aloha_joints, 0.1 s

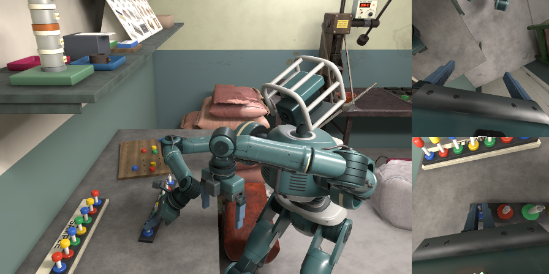R joints 88 43 -91 110 -137 101 103, 538 -255 46, 54 -47 -70, -65 -76 1, 11. L joints 124 12 -102 67 -57 99 -126, 493 43 232, 0 0 -100, 0 100 0, 110. Torso joints 238. Base. Camera 1004 509 752, -64 -66 -40, -72 70 0
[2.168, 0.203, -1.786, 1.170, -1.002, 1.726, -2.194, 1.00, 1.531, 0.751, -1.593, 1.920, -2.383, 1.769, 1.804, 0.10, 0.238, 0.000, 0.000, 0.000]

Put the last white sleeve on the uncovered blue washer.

[2.169, 0.203, -1.786, 1.171, -1.002, 1.726, -2.193, 1.00, 1.531, 0.752, -1.592, 1.923, -2.383, 1.768, 1.803, 0.07, 0.238, 0.000, 0.000, 0.000]
